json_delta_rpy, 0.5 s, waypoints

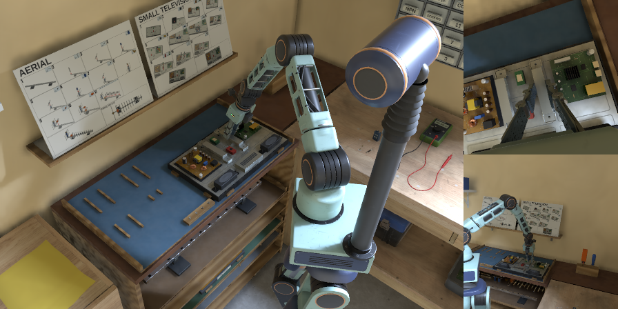R 360 -516 77, 29 -19 -94, -55 -83 0, 25. Base. Camera 173 936 1299, 9 -73 -68, -99 -14 1

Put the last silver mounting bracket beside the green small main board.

{"arm": {"position": {"x": 0.1, "y": 0.1, "z": -1.8}, "rotation": {"roll": 0.1, "pitch": -0.1, "yaw": 0.0}, "grip": 0.29}, "base": {"forward": 0.0, "left": 0.1, "turn_left": 0.0}}
